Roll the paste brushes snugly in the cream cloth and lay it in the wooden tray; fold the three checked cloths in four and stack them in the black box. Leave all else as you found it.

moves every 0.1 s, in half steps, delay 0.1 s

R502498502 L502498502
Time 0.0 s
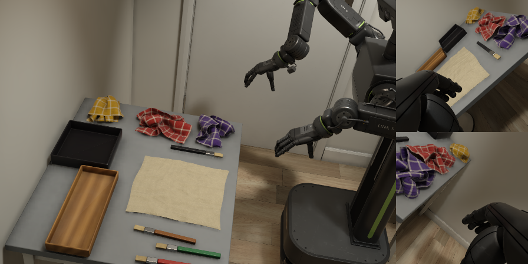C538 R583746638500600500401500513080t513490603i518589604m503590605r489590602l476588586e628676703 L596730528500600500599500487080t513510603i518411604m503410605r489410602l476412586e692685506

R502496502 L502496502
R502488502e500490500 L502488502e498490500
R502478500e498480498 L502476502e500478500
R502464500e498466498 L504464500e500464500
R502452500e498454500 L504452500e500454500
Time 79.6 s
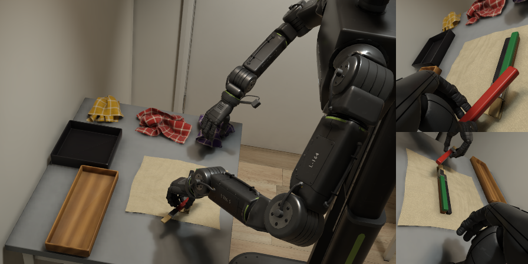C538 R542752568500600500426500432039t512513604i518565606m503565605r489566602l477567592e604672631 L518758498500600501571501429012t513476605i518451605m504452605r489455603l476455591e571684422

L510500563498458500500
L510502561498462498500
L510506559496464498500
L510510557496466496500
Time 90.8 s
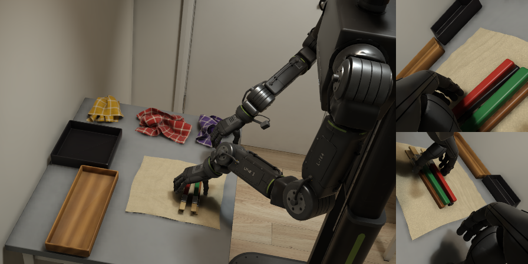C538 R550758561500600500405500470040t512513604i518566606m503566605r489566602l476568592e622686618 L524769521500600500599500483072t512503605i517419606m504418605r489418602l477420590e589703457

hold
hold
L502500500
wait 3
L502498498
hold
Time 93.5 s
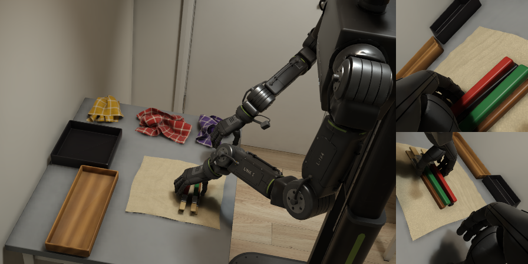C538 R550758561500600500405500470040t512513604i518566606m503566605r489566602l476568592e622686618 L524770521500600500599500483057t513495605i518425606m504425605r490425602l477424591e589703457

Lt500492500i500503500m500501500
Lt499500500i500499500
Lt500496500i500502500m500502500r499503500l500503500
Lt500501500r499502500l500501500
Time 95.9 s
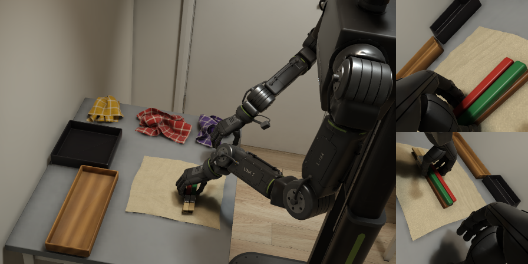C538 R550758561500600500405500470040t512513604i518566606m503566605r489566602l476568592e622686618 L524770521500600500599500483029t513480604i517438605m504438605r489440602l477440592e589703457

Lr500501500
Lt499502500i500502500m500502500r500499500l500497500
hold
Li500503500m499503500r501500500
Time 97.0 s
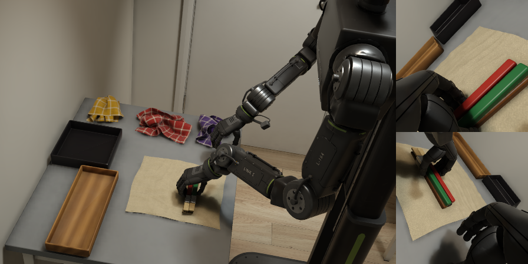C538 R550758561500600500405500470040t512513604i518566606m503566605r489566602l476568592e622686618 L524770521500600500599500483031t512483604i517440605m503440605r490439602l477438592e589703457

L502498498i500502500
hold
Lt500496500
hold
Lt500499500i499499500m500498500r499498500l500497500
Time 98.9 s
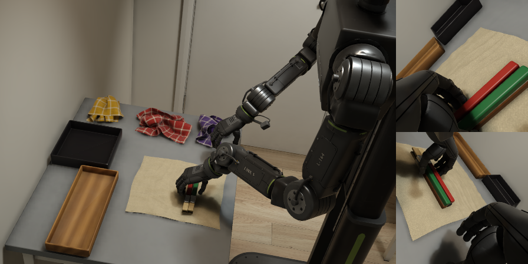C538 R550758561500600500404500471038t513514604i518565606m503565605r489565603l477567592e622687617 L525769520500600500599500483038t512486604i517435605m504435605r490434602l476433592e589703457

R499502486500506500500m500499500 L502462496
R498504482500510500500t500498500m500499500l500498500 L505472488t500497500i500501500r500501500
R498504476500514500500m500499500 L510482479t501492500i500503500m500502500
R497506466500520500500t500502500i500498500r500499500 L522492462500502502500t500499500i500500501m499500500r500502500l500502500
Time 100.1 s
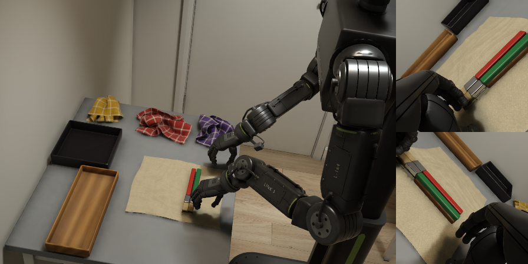C538 R547763546500600500400500499030t513518604i518561606m503561605r489561603l477563592e625698596 L536763501499600500598501481028t513479604i517439605m503438605r490439602l477437592e599698436

R499520486 L516516485
R499522490 L513520487
R499524492500502500500 L513524489
R499524494500504500500 L511526493
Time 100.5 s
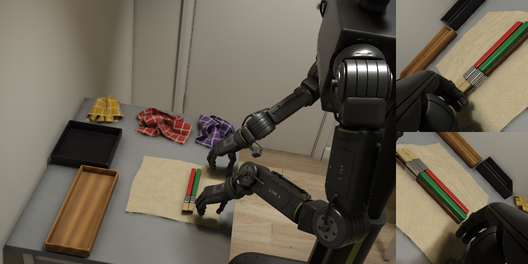C538 R547766544500600500400500504030t513518604i518561606m503560605r489561603l477563592e625700591 L539765498500600500598500480030t513482605i517440605m503439605r490439602l477437592e601697433

R500526496 L508530497
R500520496 L504526496
hold
R502506500
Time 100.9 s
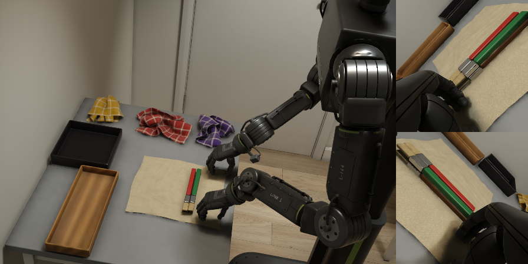C538 R547770543500600500400500505030t513518604i518561606m503560605r489561603l477563592e624701588 L540770497500600500598500480030t513482605i517440605m503439605r490439602l477437592e602697434

L502502500
hold
hold
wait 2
R500500502
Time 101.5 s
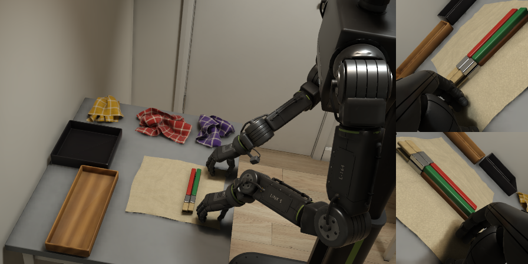C538 R547771543500600500400500506030t513518604i518561606m503560605r489561603l477563592e624701588 L540771497500600500598500480030t513482605i517440605m503439605r490439602l476437592e602697434

L500500502
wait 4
R500500500 L502500500
R500502500 L502502500
R502504500 L502504500
R502506500 L502506500
R502506500
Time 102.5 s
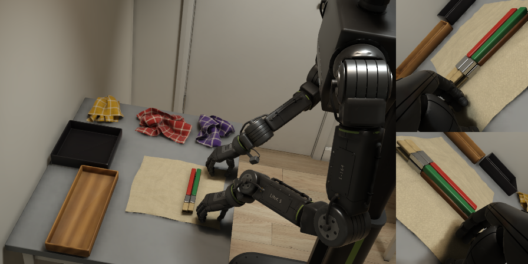C538 R546771543500600500400500505030t513518604i518561606m503560605r489561603l477563592e624701588 L540771497500600500598500480030t513482605i517440605m503439605r490439602l477437592e602697435

R502506500 L500504500
R500506500 L500504500
R502506500 L500506500
hold
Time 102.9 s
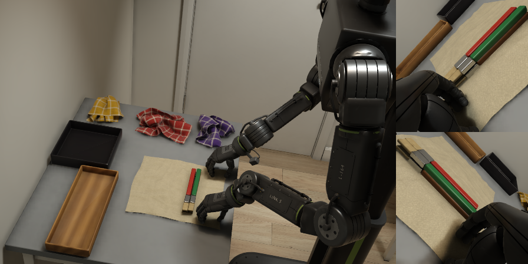C538 R546772543500600500400500505030t513518604i518561605m503560605r489561603l477563592e624701588 L540772497500600500598500480030t513482605i517440605m503439605r490439602l477437592e602697435

R502506500
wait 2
Rt500503500i500498500r500495500l500496500 L500504500t501496499i500501500r500504500l500504500
R500506502t501513497i500493498m500497499r500494500l500494500 Lt501487497i500505499m500503499r500505500l500505500
R498504502t502522494i500487497m500494499 L498504500t502478494i500510498m500505499
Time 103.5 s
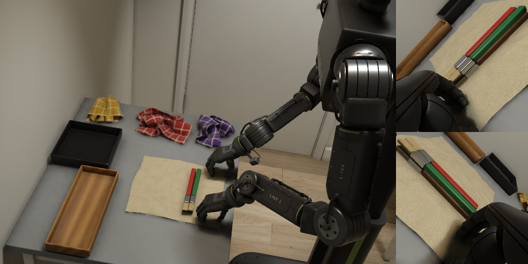C538 R546772543499600500400499506029t513519604i518561605m503560605r489560603l477562592e624701588 L540772497500600500598500480030t512482604i517440605m503439605r490440602l476438592e602698435

Rt503526490i499484496m500492498r500497500l500496500 L498502500t503474490i500514496m500508498r500503500l500503500
R498502500i499488497m500493499r500497500l500497500 L498502500t502480492i500512497m500507498r500503500l500503500
R498502500t501510496i500492498m500494499r500495500l500496500 L498502500t501489496i500509498m500506499r500504500l501504500
Rt501510496i500491498l500496500 Lt500499500i500505499m500503500r500504500l501504500
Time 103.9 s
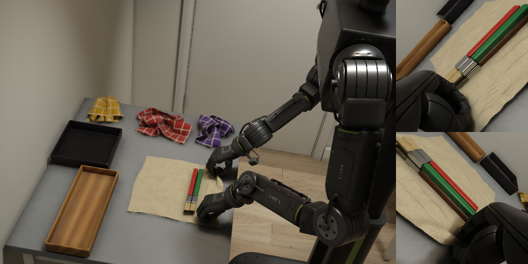C538 R546772543500600500400500505000t514539599i517550603m504553603r489555603l477556592e623701587 L540772497500600500598500480000t515459597i517451602m503446603r490445602l476443592e602698435

R498504502t501511496i500490497m500496499r500496500l500496500 L498502502t498518507i500496502m500498502r499500500l501500500
R496504500t501512494i499489496m500496499r500496500l500496500 L496502502t499510505i500497501r500503500l500503500
Rt501511495l500497500 Lt499512505i500496502m500499502r500501500l500501500
R496504502t501513494i500488496m500496499l500498500 L496504500t500504502i500499502m500502502r500502500l500502500
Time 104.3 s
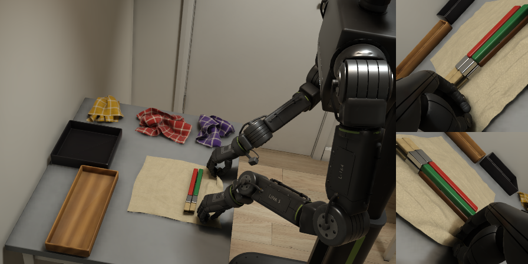C538 R546772543500600500400500505000t514539600i517549604m503549603r489550603l476551592e623701587 L539772497499600500598501480002t513465601i518451603m503449603r489448602l477446592e602698436

R496504502t502514494r500498500 L496504500
R496504502t502514493i500487495m500496499l501498500 L496506500t500501501i500501501m500502501r500503500l500503500
R496504500t501515492i499486495r500498500 L496506500t501496499i500501500m500501500r500505500l500505500
R496504500m500497499l500498500 L496504500t502484494i500506497m500503498r500505500l500505500
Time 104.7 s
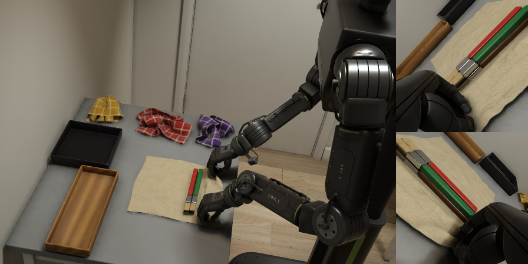C538 R545772543500600500400500505000t515539600i518550604m503546602r489547603l477549592e623701587 L539772498499600500598501480004t513469604i517452605m503452605r489450602l477449592e601698436

R494504501t501516492i499485495 Lt503475488i499511495m500506497
Rm501497500r500499499l500499500 Lt503479489
Ri499485494r500499500l500499500 L498502500t503483491i499510496l500501500
Rt501518491i499484494m500497499r500498500l500498500 Li500511496m501504499r500501500l500501500
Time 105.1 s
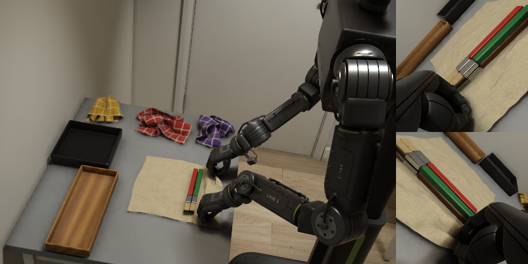C538 R544772543500600500400500505000t515539601i518549605m503544603r489545602l477547592e622701587 L538772498499600500598501480000t512458600i517454604m503455603r489455602l477453592e601698436

R500500500500500500500m500496499 L500500500t501506504i501500501m500501502r500505500l500505500
Li501501501r500505500l500505500
Rt502519490i500483493r500498500l500499500 Lt501503503i500502501m500503501r500505500l500505500
Rt502520490m500496498l500499500 Lt500499502i500503501m500504501
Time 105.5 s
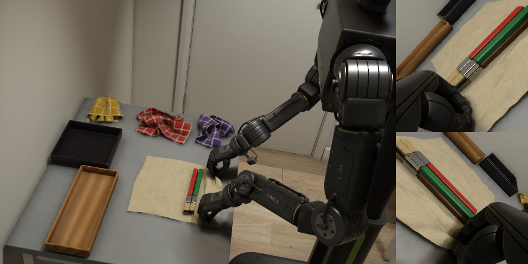C538 R544772543500600500400500505000t514539601i517549605m504544604r489543602l477545592e622701587 L538772498499600500598501480000t512463604i518455605m503456605r489460602l477458592e601698436

Lt500497500i500504500m500504500
Rm500495497l500499500 Lt501496500i500505499m500505500
Rt502518490r500499500l500498500 Lt501493498m500503499
Rm501494498 Lt502482493i499511496m501506497
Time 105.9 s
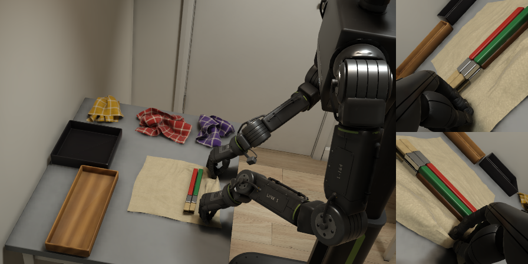C538 R544772543500600500400500505000t514541601i524546605m503545604r489542602l476543592e622701587 L538772498499600500598501480000t512464605i518456606m503460606r489462602l477460592e601698436

Ri493486494 Lt504471487i498516493m501508496
Lt505468483i497519491m501510495
Rt503518490m501493497r500499500 Lt505470484
hold
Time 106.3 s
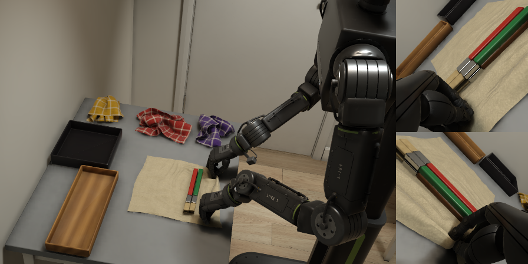C538 R544772543500600500400500505000t514541601i524545605m503545604r489541602l476542592e622701587 L538772498499600500598501480000t511458604i518457606m503461605r489462602l477460592e601698436

hold
Rt502519489i492486494
hold
Ri494484493
Ri498481492l501499500
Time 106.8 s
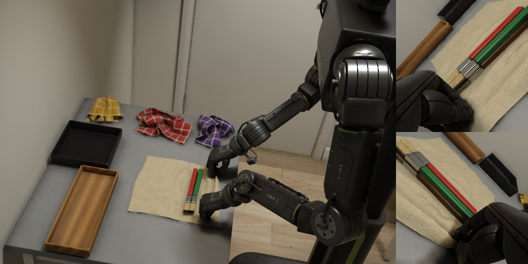C538 R544772543500600499400500505000t512542601i518548606m503545605r489540602l476542592e622701587 L538772498499600500598501480000t512458604i518457606m504461605r489462602l477460592e601698436

hold
Rm501491496r500499500
hold
hold
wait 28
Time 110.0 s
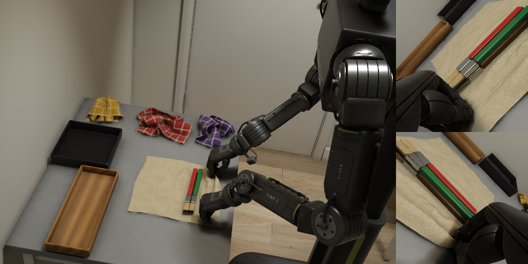C538 R544772543500600500400500505000t513542601i519548607m503545606r489539602l477541592e622701587 L538772498499600500598501480000t512458604i518457606m504461605r489462602l477460592e601698436

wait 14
L502494500t505474486i498517492m500508495
L502486500t503484493i498511495m500505497r500499500l500498500
L502482500t501503499i500498500m500495499r500494499l501495500
L502482500t500504500i500501499m499497500r500496500l500495500
Lt501510500i501498499m499492501r500491500l500493500
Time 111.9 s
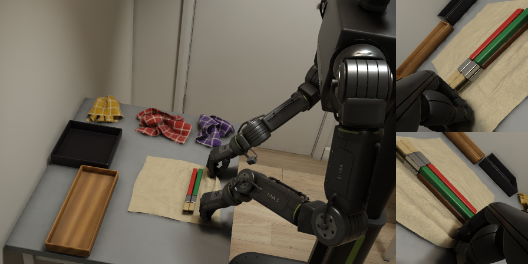C538 R544772543500600500400500505000t513542601i519548607m503545606r489539602l477541592e622701587 L538771498500600500598500480000t512459604i517455606m504461605r489461602l477459592e601698435

L500494500t500506501i500501499m499497501r500497500l500497500
L500498500500500498500t500510501i500495500m500492501r500493500l500493500
Lt500504500i500498500m500497500r500498500l500497500
L500498500t500508500i500493500m500493500r500493500l500494500
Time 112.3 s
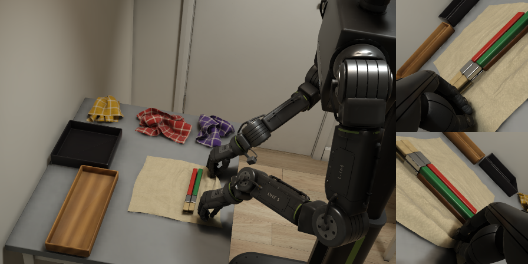C538 R544772543500600500400500505000t513542601i519548607m503545606r489539602l477541592e622701587 L538769498500600500598500480001t513467604i518453605m503454606r489453602l477452592e601697435

L500498500500500498500t500502500i500499500m500498500r500498500l500498500
Lt500506500i500494500m500494500r500494500l500493500
L500500498500500498500t500502500i500498500m500498500r500498500l500497500
Lt500507500i500493500m500493500r500493500l500493500
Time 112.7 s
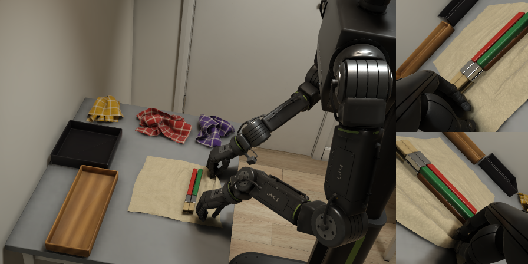C538 R544772543500600500400500505000t513542601i519548607m503545606r489539602l477541592e622701587 L538769498501600500598499480012t513473604i518449606m503449606r489448602l477447592e601697435

L500500500498500498500t500510500i500490500m500490500r500490500l500490500
L500502500
hold
L502506500
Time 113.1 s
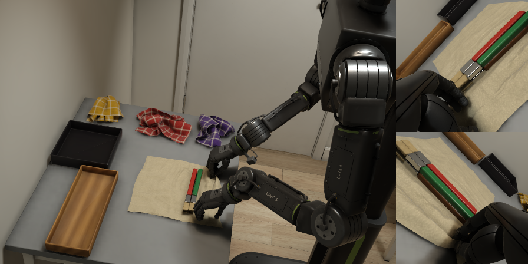C538 R544772543500600500400500505000t513542601i519548607m503545606r489539602l477541592e622701587 L538769497502600500598498480029t512481605i518440606m503439606r489439602l477437592e600697435

L502510500
L502512500
L502514500
hold
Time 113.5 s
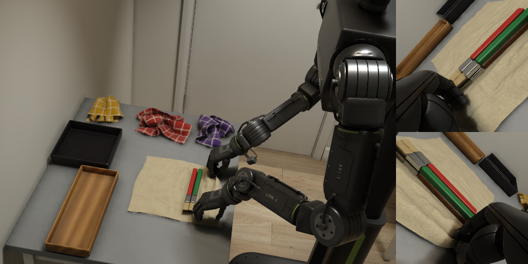C538 R544772543500600500400500505000t513542601i519548607m503545606r489539602l477541592e622701587 L538770497502600499598498480036t512485604i518436606m503436606r489436602l477434592e600698435

hold
L500502500
hold
hold
hold
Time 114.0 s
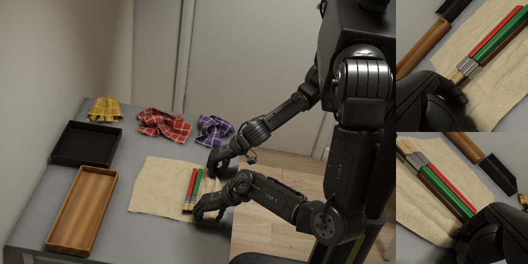C538 R544772543500600500400500505000t513542601i519548607m503545606r489539602l477541592e622701587 L538772497502600499598498480035t512485604i518437605m503437605r489436602l477434592e600698436

hold
L500502500
L500504500
hold
Lm500499500
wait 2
Lt500496500i500502500m500501500r500505500l500505500
Lt501491499i500504500m500502500r500506500l500507500
Lt501486497i500507499m500504499
Lt501489498i500507499r500504500l500504500
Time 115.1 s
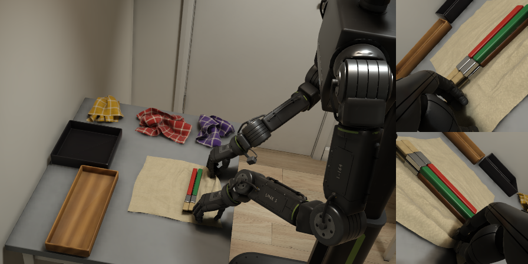C538 R544772543500600500400500505000t513542601i519548607m503545606r489539602l477541592e622701587 L538772497502600499598498480028t513479604i518439605m503438605r489441602l477439592e600698436

L502504500t499505501i499500500m500501500r500498500l500497500
R500500500 L500500500500500500500t499509502i500497501
Li500496501
Li500496501
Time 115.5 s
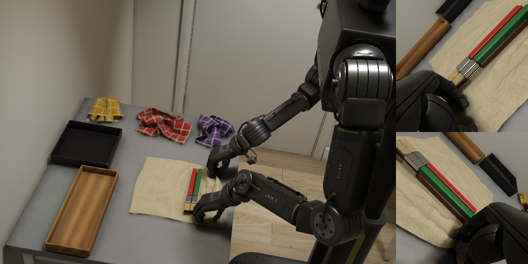C538 R544772543500600500400500505000t513542601i519548607m503545606r489539602l477541592e622701587 L538772498502600499598498480026t512480604i517442605m503440605r489440602l477438592e600698436

hold
Li500496500
Li500497500l500501500
hold
L502502500i500499501
L502504500t500498500r500503500l500502500
Lt501493499i500502500m500501500r500505500l500504500
Lt501485496i500507498m500504499l500504500
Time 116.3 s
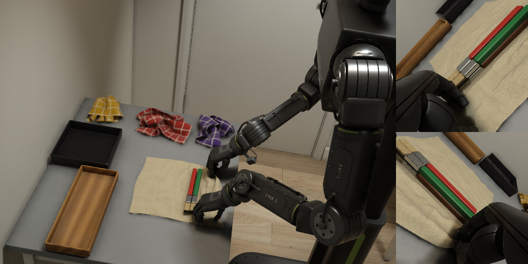C538 R544771543500600500400500505000t513542601i519548607m503545606r489539602l477541592e622701587 L538772497501600500598498480028t512481604i517440606m503440605r489441602l477439592e600698436

Lt502477493i500512497m500506499r500503500l500504500
Li500511497m500506498r500502500
R502500500 L500502500t501492498i500506499m500504500r500503500l500503500
Lt500503502i500500501r500504500l500504500
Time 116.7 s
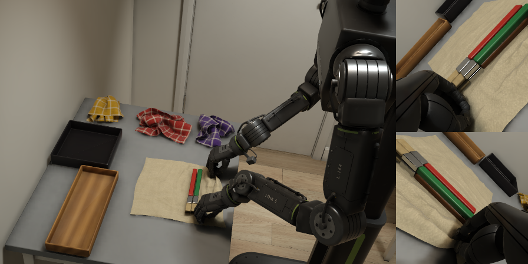C538 R544771543500600500400500505000t513542601i519548607m503545606r489539602l477541592e622701587 L538772497502600499598498480000t514460599i517450603m503446603r489445602l476443592e600698436

L500502500t498515506i500493503m500496503r501500500l501500500
L500504500t499513505i500494502m500497502r500501500l501501500
Li500495502m500498502
Lt500502501m500498501r500502500l500502500
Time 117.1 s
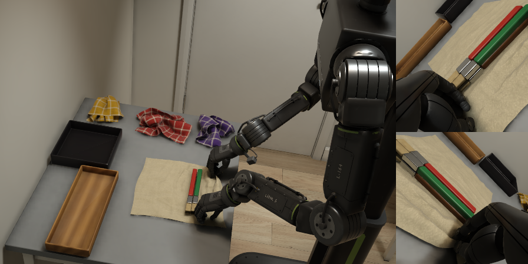C538 R544771543500600500400500505000t513542601i519548607m503545606r489539602l477541592e622701587 L538772497502600500598498480010t513470604i517449604m503446604r490447602l477446592e600698436

L500504500t501493498i500501500m500501500r500503500l500503500
Lt501485494i500505498m500503499
Lt502482493i500507498m500504499r500502500
Lt502482492i500509497m500505499
Lt502486493i500509497m500504499r500501500l500501500
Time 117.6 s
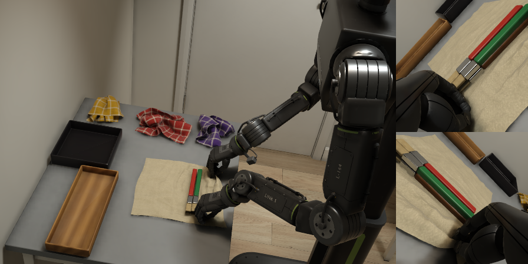C538 R544771543500600500400500505000t513542601i519548607m503545606r489539602l477541592e622701587 L537772497502600499598498480000t513460600i517452603m503449603r489450602l477449592e600698436

L502500500t500513505i500499502m500500502r500499500l499500500
Lt501504502i499501500m500499501r500502500l500502500
Lt502491496i499507498m500503499r500503500l500503500
Lt503478488i499511495m500506497r500504500l500503500
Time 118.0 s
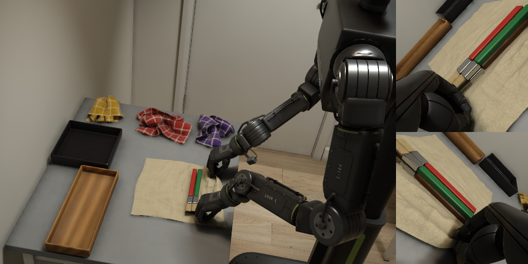C538 R544771543500600500400500505000t513542601i519548607m503545606r489539602l477541592e622701587 L538772497502600500598498480000t513462602i518452604m503451604r489451602l477449592e600698436

Lt503480489
L500498500t500512504i501498502m500497502r500497500l500497500
L500490500i501498502
L500484500t501513504i501496502m500496502r500496500l500496500
